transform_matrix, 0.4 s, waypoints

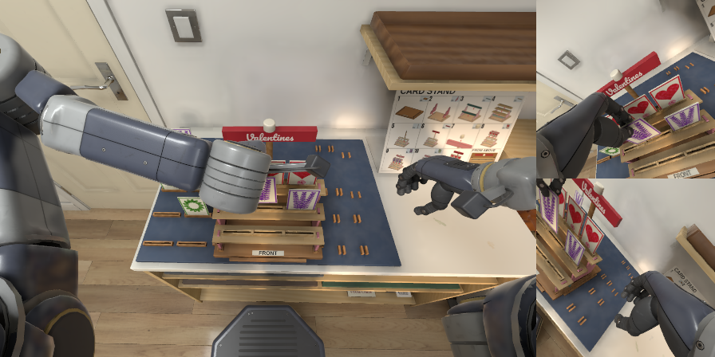R 340 -293 280, -1 0 -100, 96 29 -1, 32, tips 15 23 124, 21 70 126, 4 70 125, -12 71 122, -27 73 109. L 387 19 285, 9 -4 -99, -99 -7 -9, 0, tips 15 -40 124, 24 -51 126, 6 -53 125, -10 -43 56, -22 -42 51. Base. Head 0 54. Camera 105 -2 683, 58 0 -81, 0 -100 0
right matrix: -0.290 0.957 -0.005 0.340 0.957 0.290 -0.001 -0.293 0.001 -0.005 -1.000 0.280; gripper: 0.032; thumb: 0.015 0.023 0.124; index: 0.021 0.070 0.126; middle: 0.004 0.070 0.125; ring: -0.012 0.071 0.122; little: -0.027 0.073 0.109
left matrix: 0.069 -0.993 0.094 0.387 -0.996 -0.073 -0.041 0.019 0.047 -0.091 -0.995 0.285; gripper: 0.000; thumb: 0.015 -0.040 0.124; index: 0.024 -0.051 0.126; middle: 0.006 -0.053 0.125; ring: -0.010 -0.043 0.056; little: -0.022 -0.042 0.051
base: 0.000 0.000 0.000
head: 0.000 0.950

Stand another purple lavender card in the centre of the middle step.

right matrix: -0.290 0.957 -0.006 0.340 0.957 0.290 0.002 -0.292 0.004 -0.005 -1.000 0.280; middle: 0.004 0.071 0.125
left matrix: 0.070 -0.993 0.092 0.395 -0.996 -0.075 -0.045 0.000 0.051 -0.089 -0.995 0.249; thumb: 0.017 -0.059 0.116; index: 0.021 -0.040 0.121; middle: 0.006 -0.045 0.120; ring: -0.010 -0.044 0.055; little: -0.021 -0.042 0.051
